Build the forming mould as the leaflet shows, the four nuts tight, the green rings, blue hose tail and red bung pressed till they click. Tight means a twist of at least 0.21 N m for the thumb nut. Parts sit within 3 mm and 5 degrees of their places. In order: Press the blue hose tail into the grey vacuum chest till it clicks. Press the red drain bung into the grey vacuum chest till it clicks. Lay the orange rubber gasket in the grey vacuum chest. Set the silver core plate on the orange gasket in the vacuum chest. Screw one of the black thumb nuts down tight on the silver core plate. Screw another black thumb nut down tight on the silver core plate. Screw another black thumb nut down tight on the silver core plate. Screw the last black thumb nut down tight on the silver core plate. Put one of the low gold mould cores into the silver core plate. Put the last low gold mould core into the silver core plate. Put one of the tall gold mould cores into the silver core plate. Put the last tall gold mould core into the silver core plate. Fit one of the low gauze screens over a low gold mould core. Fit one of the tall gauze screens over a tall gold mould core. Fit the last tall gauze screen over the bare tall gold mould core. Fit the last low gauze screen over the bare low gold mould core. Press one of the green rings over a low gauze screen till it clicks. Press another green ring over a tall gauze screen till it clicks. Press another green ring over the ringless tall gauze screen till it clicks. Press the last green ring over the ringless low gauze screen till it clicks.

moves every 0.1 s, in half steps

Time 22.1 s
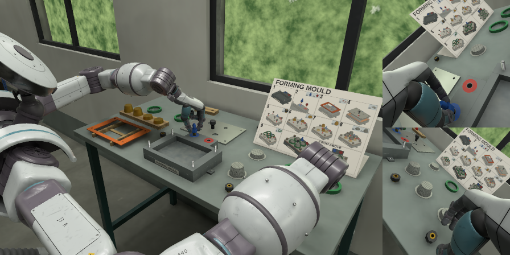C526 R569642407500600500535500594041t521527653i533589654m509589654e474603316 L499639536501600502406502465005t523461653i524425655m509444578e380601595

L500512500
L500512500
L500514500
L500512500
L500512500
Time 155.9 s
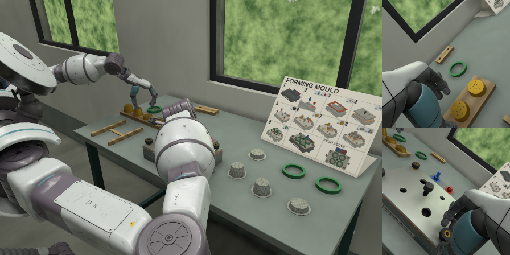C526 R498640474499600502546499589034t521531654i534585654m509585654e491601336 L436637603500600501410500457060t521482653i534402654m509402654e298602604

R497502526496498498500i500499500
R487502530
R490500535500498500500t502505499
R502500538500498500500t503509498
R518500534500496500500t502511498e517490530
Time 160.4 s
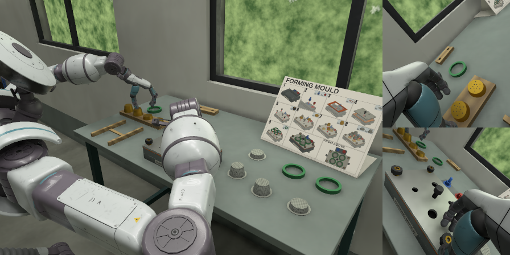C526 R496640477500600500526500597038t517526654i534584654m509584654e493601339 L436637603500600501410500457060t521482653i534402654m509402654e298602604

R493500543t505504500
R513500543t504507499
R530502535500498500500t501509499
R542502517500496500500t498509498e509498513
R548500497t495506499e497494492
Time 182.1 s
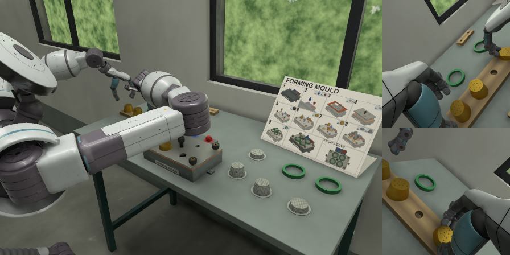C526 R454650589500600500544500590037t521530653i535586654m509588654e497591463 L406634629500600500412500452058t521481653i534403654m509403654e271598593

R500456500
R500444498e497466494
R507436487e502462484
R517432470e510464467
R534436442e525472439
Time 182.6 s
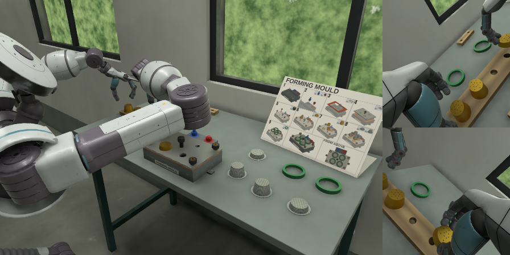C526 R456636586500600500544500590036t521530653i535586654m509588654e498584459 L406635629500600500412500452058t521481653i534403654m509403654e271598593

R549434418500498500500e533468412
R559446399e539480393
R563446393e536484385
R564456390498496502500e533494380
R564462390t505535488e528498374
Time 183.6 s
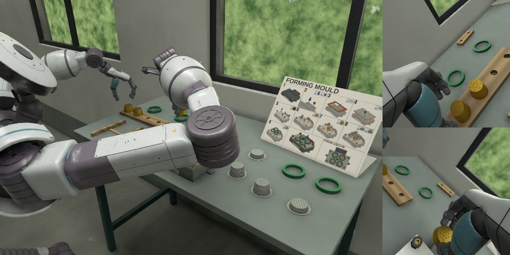C526 R487616533501600501539499592036t521530653i535586654m509588654e511581400 L406634629500600500412500452058t521481653i534403654m509403654e271598593

R566516388498496500500e492534372
R561540397e487538383
R553554412498498502500e485540397
R537566438e486540425
R522570461e491534455
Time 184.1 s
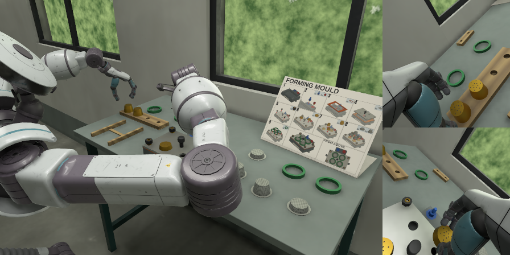C526 R501626509500600501537500593036t521530653i535586654m509588654e508591372 L406634629500600500412500452058t521481653i534403654m509403654e271598593

R510556485498498500500
R504538496
R500520500
hold
hold
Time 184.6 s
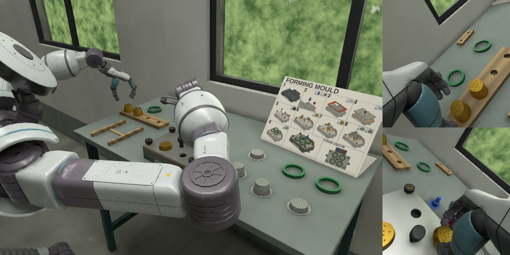C526 R502635507500600500536500593036t521530653i535586654m509588654e507595369 L406634629500600500412500452058t521481653i534403654m509403654e271598593

hold
hold
R498500498504500498500
R498502496506500495500
R497502494506500495500
R498502496506500495500
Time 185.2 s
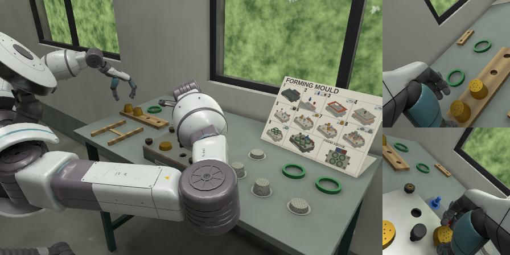C526 R502636507502600503536496593036t521530653i535586654m509588654e507595367 L406634629500600500412500452058t521481653i534403654m509403654e271598593

R498504498
R498506500502500500500
R500508500
R500510500
R500512500
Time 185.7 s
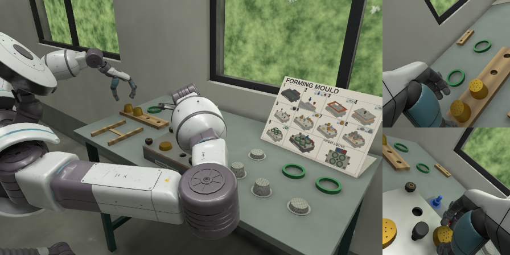C526 R502638507503600504536495593036t521530653i535586654m509588654e506597366 L406634629500600500412500452058t521481653i534403654m509403654e271598593

R500512500
R500512500
R500510500t506534489i497483496m500481493
R500508500
hold
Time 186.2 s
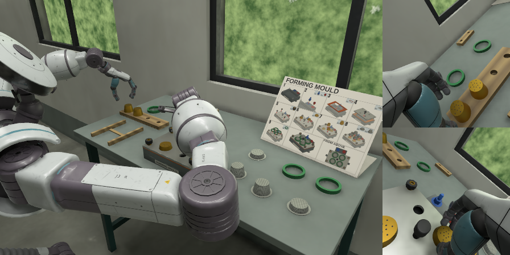C526 R502640507503600504536495593036t522530653i535586654m509588654e506598366 L406634629500600500412500452058t521481653i534403654m509403654e271598593

hold
R500500500
hold
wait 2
Rt503528492i497486497m499485495 L508514497
Rt501511498i499495499m500494498 L513530494
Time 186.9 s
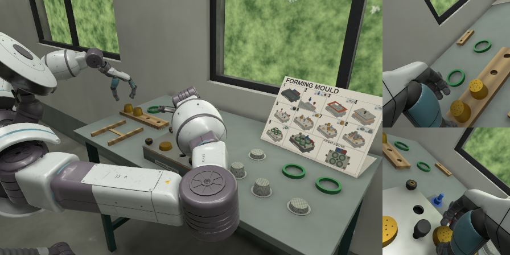C526 R502640507503600504536495593037t522530653i535586655m509588654e506598366 L406635629500600500412500452058t521481653i534403654m509403654e271598594

Rt500499500i501500500m501500500 L517540494
Ri500501500m501501500 L516538496
Rm500501500 L512536497
R500500500t500500499i499501500m500501500 L506536497
R500486500t500498500i500502500m500503500 L500532498
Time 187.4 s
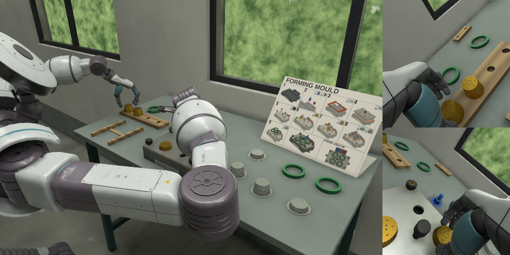C526 R502640507503600504536495593041t522527653i535588655m509590654e506598366 L410645628500600500412500452058t521481653i534403654m509403654e273599595

R500470500t500493500i500506500m500507500 L498524500
R500452500t499494501m500506500 L500512500
R500442500t499497500i499503500m500502500 L500504500
R500450498m500498500
R498466500
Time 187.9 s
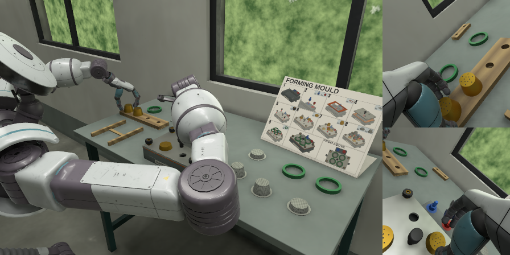C526 R502629506503600504536495593052t522522653i534594655m509595655e507595367 L410648628500600500412500452058t521481653i534403654m509403654e273600594

R500484500
R500494500
hold
Lt500498500i500501500m500502500
Lt500495500i500504500m500505500
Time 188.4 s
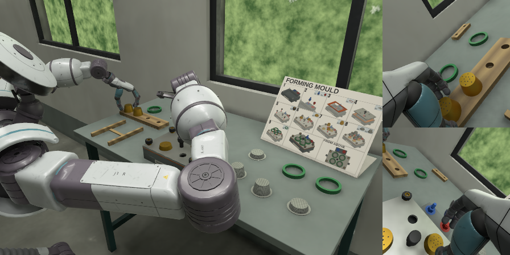C526 R502627506503600504536495593051t522522653i534594655m509593654e507594367 L410648628500600500412500452056t521480653i534403654m509404654e273600594

Lt500491500i500508500m500508500
Lt500489500i500510500m500510500
Lt500490500i500511500m500511500
Lt500503500i500510500m500511500
Lt500496499i499500500m500503499
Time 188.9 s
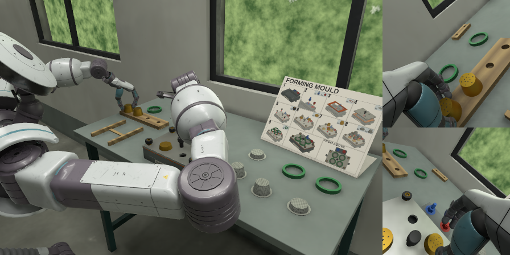C526 R502627506503600504536495593051t522522653i534594655m509593654e507594367 L410648628500600500412500452039t521475653i534416655m509415656e273600594

Lt502480495i498505498m499507496
Lt503464490i498510497m499512494
Lt504463488i498514496m499516493
Lt503464489i498517496m499518494
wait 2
Lt503464488m500518493
hold
R502500498t500498500i500502500m500502500 L500500500
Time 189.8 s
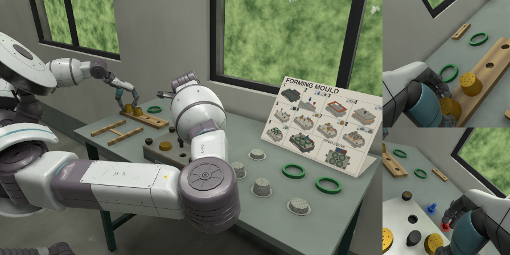C526 R502627506503600504536495593051t522522653i534594655m509593654e507594367 L409648628500600500412501452036t522471653i533415654m509414654e273600594

R513494487t500496500i500504500m500504500e494494485 L500494500
R529488469i500503500e488492465 L500486500
R548478444 L500476500
R562472425498500500500 L500466498
R573466412498500502500 L502452498
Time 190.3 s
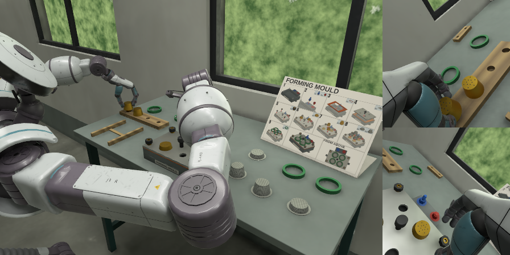C526 R512622494503600504536496593058t521519653i534597655m509597655e503594357 L409643628500600500412501452036t522470653i533415655m509414655e273600594

R578468407496500502500e467504433 L504444496e506484501
R580470407496500502500e467502437 L511442487e513482505
R580472407496500502500e470502445 L521442472498502500500e523478508
R580480407e472508451 L540452443498504500500e534476512
R581482409496502502500e475510458 L560458419500506500500t502464488i498517495
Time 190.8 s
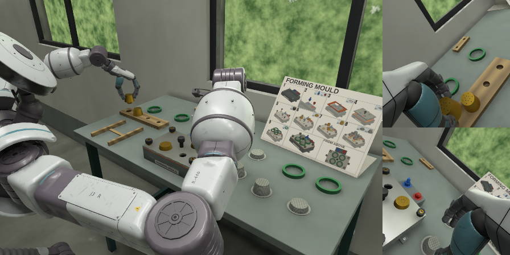C526 R532616471501600502536498593058t521519653i534597655m509597655e495595342 L415630620501600500411500454035t522470653i533415655m509414655e277595596

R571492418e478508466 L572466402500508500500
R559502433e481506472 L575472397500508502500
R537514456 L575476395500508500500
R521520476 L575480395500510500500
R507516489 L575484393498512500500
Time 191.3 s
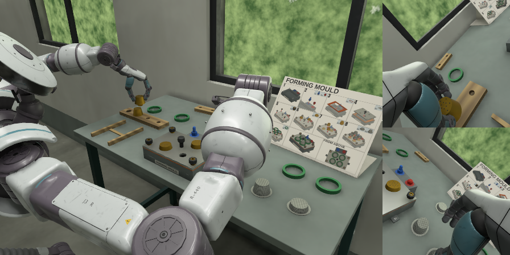C526 R544618458500600501536499593058t521519653i534597655m509597655e490597335 L434624594500600501408500461035t521470653i533415654m509414655e294588602

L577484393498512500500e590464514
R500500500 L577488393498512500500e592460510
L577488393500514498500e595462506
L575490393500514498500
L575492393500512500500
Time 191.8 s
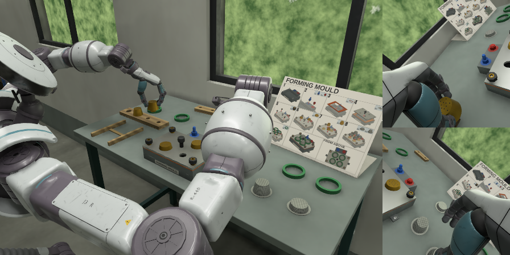C526 R544618457500600500537500593058t521519653i534597655m509597655e490598335 L454621566500600500404500471035t521470653i533415654m509414655e319579604

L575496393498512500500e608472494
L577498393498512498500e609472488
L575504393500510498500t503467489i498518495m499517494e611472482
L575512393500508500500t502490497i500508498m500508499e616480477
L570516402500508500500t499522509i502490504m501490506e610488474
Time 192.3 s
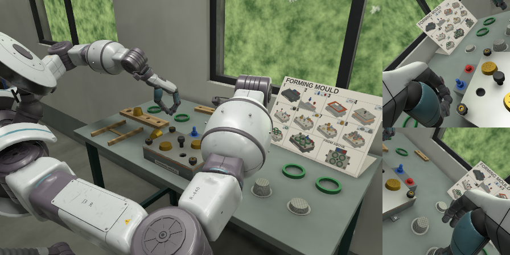C526 R544618457500600500537500593058t521519653i534597655m509597655e490597335 L473622539499600500402499480000t523441645i533429651m508432649e348572601

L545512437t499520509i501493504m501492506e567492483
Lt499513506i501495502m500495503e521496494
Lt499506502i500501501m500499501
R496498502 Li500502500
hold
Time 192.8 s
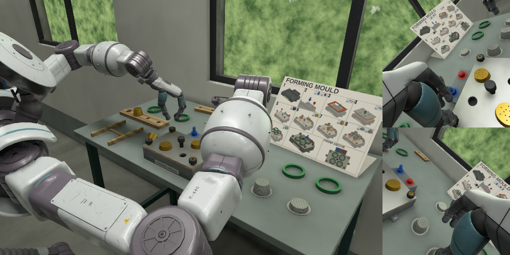C526 R543618458500600500536500593058t521519653i534597655m509597655e490597335 L476623534500600500402500481016t521460653i533423655m509424654e357571598

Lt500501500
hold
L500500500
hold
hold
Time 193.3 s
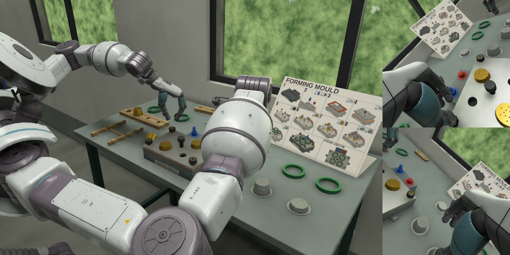C526 R544618457500600500537500593058t521519653i534597655m509597655e490597335 L477623534500600500402500481016t521461653i533424655m509424654e357571598

L483504506502504498500t500504500i500496500m500496500
L463508512502510498500t500507500i500493500m500492500
L434514521505518493500t500510500i500490500m500490500
L414520528507528491500t500511500i500489500m500489500e392534528
L401530531509536487500t500511500i500489500m500489500e366544527
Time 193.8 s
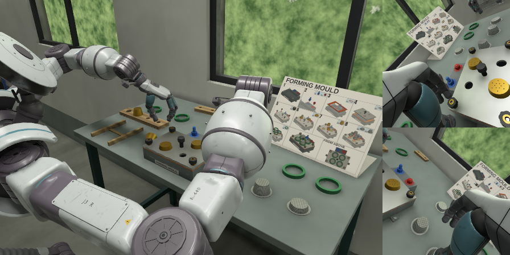C526 R544618457500600501536499593058t521519653i534597655m509597655e490597335 L463627538505600504400505497040t521472653i533411655m509411654e342576603

L403538531509540487500t500511500i500490500m500489500
L418546525507536489500i500493500m500493500
L440548521503526492500
L465542512500516496500
L485532506500510498500
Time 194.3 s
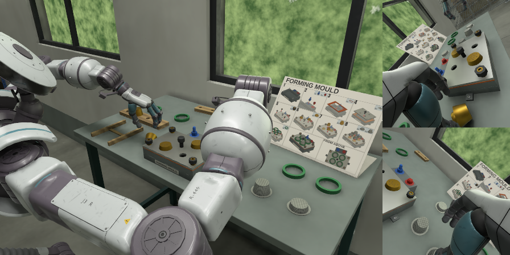C526 R544618457500600500537500593058t521519653i534597655m509597655e490597335 L447638543515599506403513521058t521481653i533403655m509403654e315589606

L496518500
hold
L500502500
hold
L500502500
L501514494
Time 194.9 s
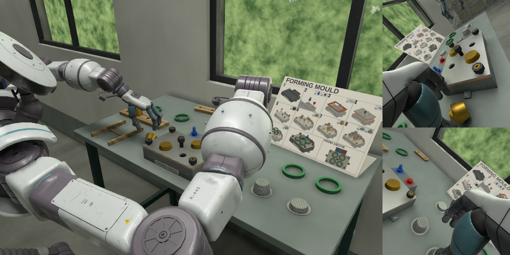C526 R544618457500600500537500593058t521519653i534597655m509597655e490597335 L447639543515599506403513522058t521481653i533403655m509403654e314590606

L505528487e512504503
L506542485e516512502
L506544485e518514502
L507544491e511518505
L506540497e508520503
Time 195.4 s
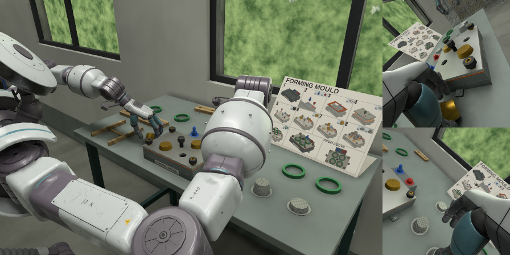C526 R544618457500600500537500593058t521519653i534597655m509597655e490597335 L449650540515599506403513522058t521481653i533403655m509403654e318593606

L504534502e506516501
L504522502
hold
L500504500
hold
Lt500495500i500503500m500503500
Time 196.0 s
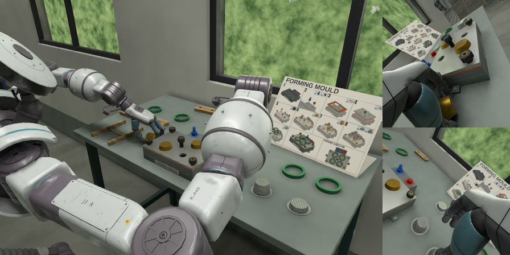C526 R544618457500600500537500593058t521519653i534597655m509597655e490597335 L449654541515599506403513522058t521481653i533403655m509403654e319596607

Lt500492500i500507500m500507500
Lt500489500i500510500m500510500
Lt500489500i500511500m500507500
Lt500502500i500510500m500498500
Lt501493498i500501499m500505498
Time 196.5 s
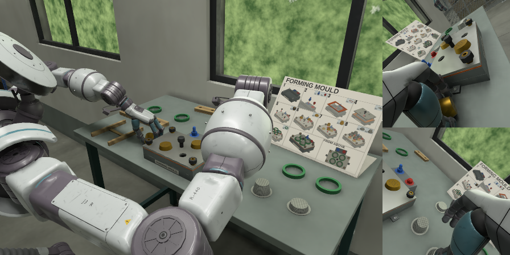C526 R544618457500600500537500593058t521519653i534597655m509597655e490597335 L449654541515599506403514522044t521475654i534414655m509408655e319596607

Lt501484496i499504498m500509497
Lt502475494i499506497m499512496
Lt502478495i499508498m499511497
Lt501477495i499510498m499513497
Lt501478495
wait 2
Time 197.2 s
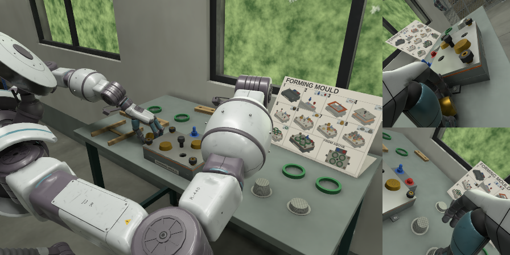C526 R544618457500600500537500593058t521519653i534597655m509597655e490597335 L449654541515599506403513522040t522472653i534413654m509409655e319596607

L498482500500498500500
L496466504500492500500
L492456521500480500500
L486460536500468500500
L483476546500462500500e477486496
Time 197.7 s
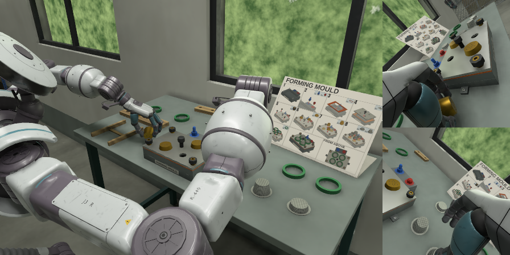C526 R544618457500600500537500593058t521519653i534597655m509597655e490597335 L448647545514599508401514510040t522472653i533413654m509409655e316594606

L481492548500460500500
L481510550500458500500
L481518548500460502500
L484526538502470502500
L489530527502478502500
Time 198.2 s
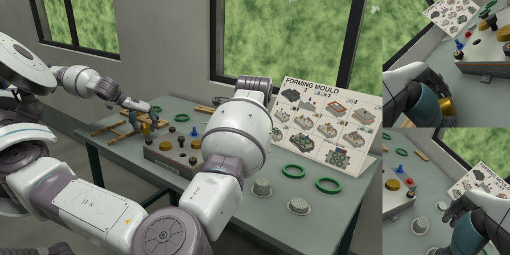C526 R544618457500600500537500593058t521519653i534597655m509597655e490598335 L443649557511599511404514477040t522472653i533413654m509409655e312595606

L494528515
L497522506
L500512500500498500500
hold
hold
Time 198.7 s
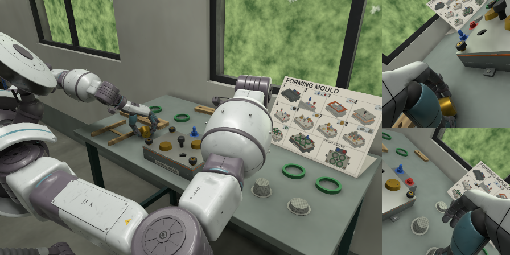C526 R544618457500600500537500593058t521519653i534597655m509597655e490597335 L442654559510599512405513471040t522472653i534413654m509409655e312597606

hold
L500502500t500489498i499505499m500506498
Lt501500500i500501500m500501500
Lt500501500i500499500m500499500
hold
Lt500500499i500499500m500499500
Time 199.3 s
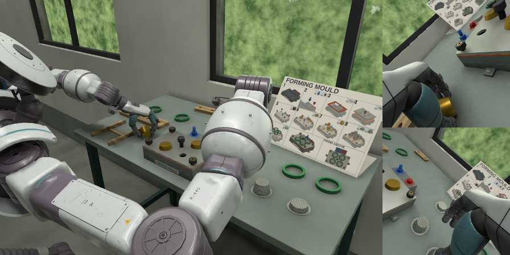C526 R544618457500600500537500593058t521519653i534597655m509597655e490597335 L442654559510599512405513471044t522474653i533412654m509408655e312597606

Lt500501500i500499500m500499500
Lt500505500i500494500m500495500
Lt500509500i500490500m500492499
Lt500509500i500490500
Lt500505500m500497500
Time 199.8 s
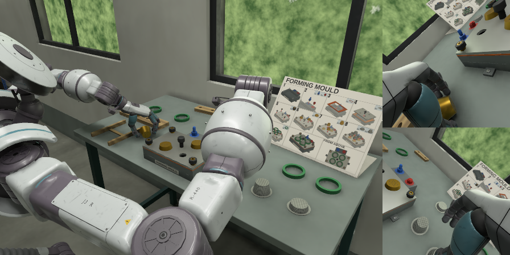C526 R544618457500600500537500593058t521519653i534597655m509597655e490598335 L442654559510599512405513471060t522482653i534403654m509400654e312597606

hold
hold
L500500498506500503500e514488500
L501498494517498508500e544478501
L505496491528496515500
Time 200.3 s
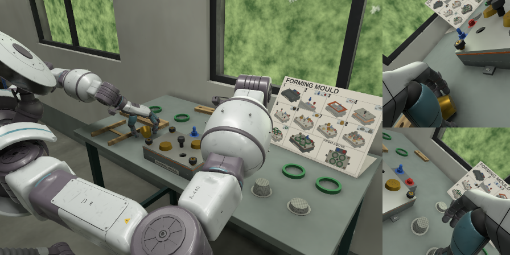C526 R543618458500600500537500593058t521519653i534597655m509597655e490597335 L442654559508598517405513471063t522484653i534400654m509400655e315595606

L509500489536496518500
L511498487543496521500
L507500487543494523500e625462488
L505500487543494523500e623458482
L507500489543494521500e624464474
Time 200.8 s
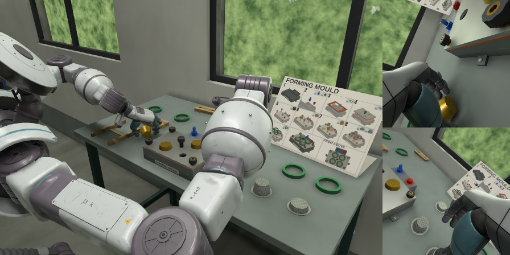C526 R544618457500600500537500593058t521519653i534597655m509597655e490597335 L443653558490587549405506470063t522484653i534400654m509400655e342587605

L505504489543494521500e620466471
L505506491543496521500
L505504493536496520500e601466463
L503504494528496517500e584454461
L502502496519496510500e557454470
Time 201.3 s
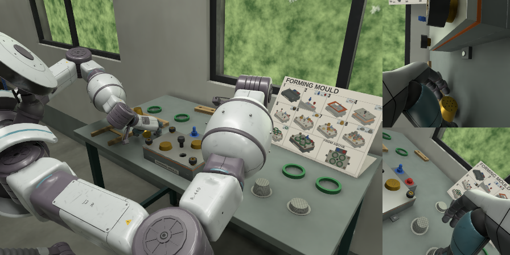C526 R544618457500600500537500593058t521519653i534597655m509597655e490597335 L443653557475564572406501467063t522484653i534400654m509400655e367579597

hold
L500500500
hold
hold
L502502502500502500500
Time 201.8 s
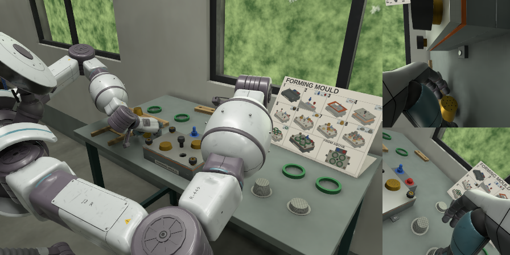C526 R544618458500600500537500593058t521519653i534597655m509597655e490597335 L443653557473561575406500466063t522484653i534400654m509400655e371576595

L502506502502504502500t500496500i500502500m500502500
Lt500493500i500505500m500505500
L500502502t500490500i500508500m500509500
Lt499489500i500510500m500510500
Lt499490500i500511500m500511500
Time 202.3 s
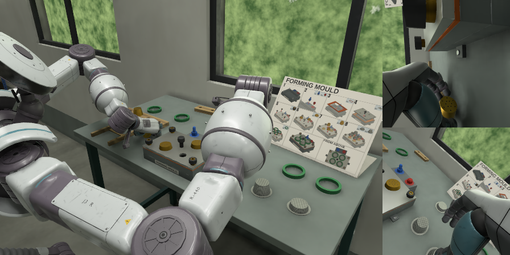C526 R544618457500600500537500593058t521519653i534597655m509597655e490597335 L444654558474560576405500468045t522474653i534408654m509408655e371576595

Lt500491500i500511500m500500499
Lt500499500i500501500m500503499
Lt501488497i499503499m500508497
Lt502482495i499506498m500511497
Lt502481495i499507498m500511497
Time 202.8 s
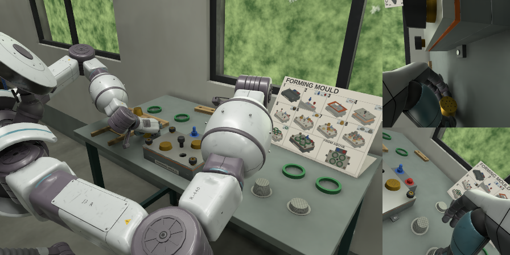C526 R544618457500600500537500593058t521519653i534597655m509597655e490597335 L443654558474560576405500468039t522472653i533414654m509410654e371576595

Lt502479495i499508498m499512497
Lt502477494i499510497m499513496
Lt502476494m499514496
Lt502473493i499513497m500516495
hold
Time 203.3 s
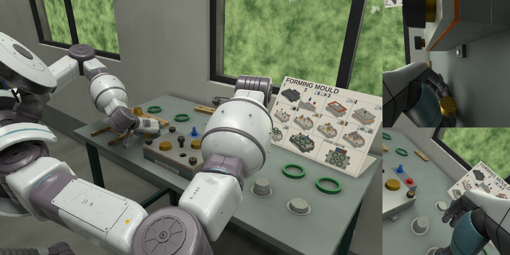C526 R544618457500600500537500593058t521519653i534597655m509597655e490597335 L443654558474560576405500468038t522471653i534414654m509411654e371576595

hold
Lt502476494i498511498m499514496
L500496500t501482496i499508498m499512497
L500478500
L502452500496500498500t501481496i499508498e478470500
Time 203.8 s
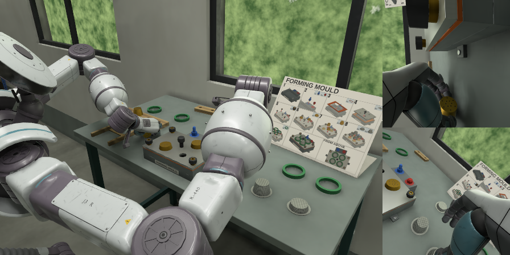C526 R544618457500600500537500593058t521519653i534597655m509597655e490597335 L444652558474560576405500468038t522471653i534414654m509412654e371575595

L508420495479498492500t500478495i498509498e447468510
L515404490462494486500t501477494i498512498m500508498e424470518
L526410483452492481500t502478494i498514497m500509498
L536428478449492479500i499509498m500508498
L540448476452494481500t498517506i502493503m501495503
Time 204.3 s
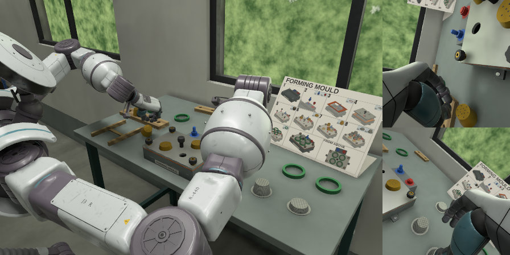C526 R543618457500600500537499593058t521519653i534597655m509597655e490597335 L449633553480582553407500464000t523444647i532428651m508428650e356570598

L526470483468496487500t498520507i502492503m501492504
L509490493485498494500t498516505m500494503
Li500499500m500499501
Lt500501500
hold
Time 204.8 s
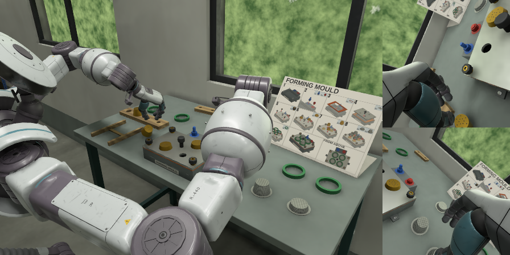C526 R544618457500600500537500593058t521519653i534597655m509597655e490597335 L452630550484590540408500462022t521463653i533421654m509421654e353572600

L494512505505498506500t500504500i500497500m500496500
L489528511511496513500t500507500i500493500m500493500
L485542514519492522500t500510500i500490500m500490500
L487550511523490528500t500511500i500489500m500490500
L491548509521492526500t500511500i500489500m500489500e562490477
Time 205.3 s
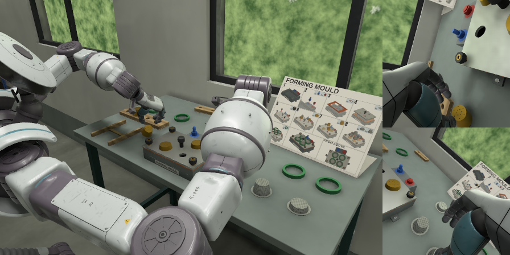C526 R544618457500600500537500593058t521519653i534597655m509597655e490597335 L449637553470582548410493457042t521473653i533410654m509410655e361572598

L494540505516494520500t500508500e550498482
L496524502509496511500e531500489
hold
L500500500502500500500
hold
